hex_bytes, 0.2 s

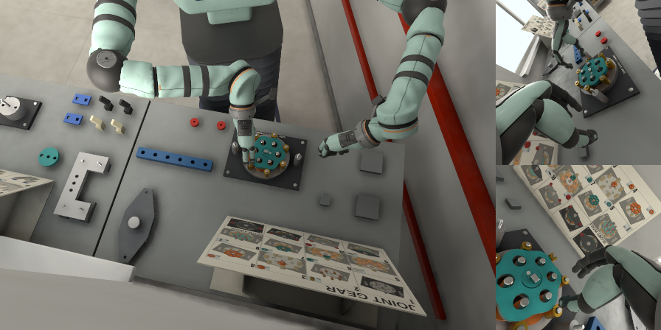R -19 838 365, 2 100 -5, -1 -5 -100, 40, tips 12 13 105, 20 66 106, 6 66 106. L 192 804 341, 0 100 0, 99 0 14, 22, tips 13 -15 104, 13 -63 105, 5 -37 63. Base. Camera 924, -3 93 36, 100 3 0

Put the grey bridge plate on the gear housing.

6419118098107E49C37FB800800800800800800800800800800800800800800800B9A800800800800800800800800800800800800
